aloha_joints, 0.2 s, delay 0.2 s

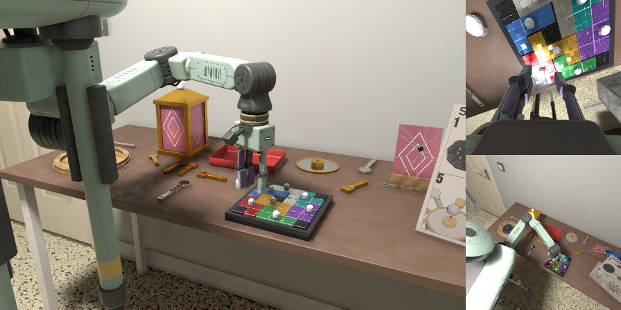R joints 8 103 83 122 75 89 86, 363 -379 82, 0 0 -100, -59 -81 0, 42. Torso joints 579. Base. Camera -448 -530 451, 91 23 -34, 24 -97 -1
[0.132, 1.801, 1.444, 2.124, 1.311, 1.555, 1.502, 0.35, 0.579, 0.000, 0.000, 0.000]

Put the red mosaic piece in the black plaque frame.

[0.209, 1.908, 1.309, 1.908, 1.163, 1.692, 1.586, 0.35, 0.579, 0.000, 0.000, 0.000]
